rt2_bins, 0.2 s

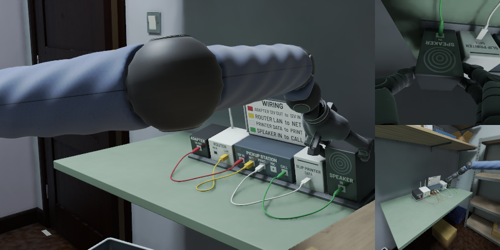R 936 -547 143, 77 10 -63, -13 99 0, 79, tips 0 -49 176, 15 52 178, -15 52 178. Base. Camera -68 -1240 474, 58 78 -22, 80 -60 0

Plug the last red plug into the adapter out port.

0 128 128 128 128 128 128 148 128 128 128 128 128 128 128 128 128 128 128 128
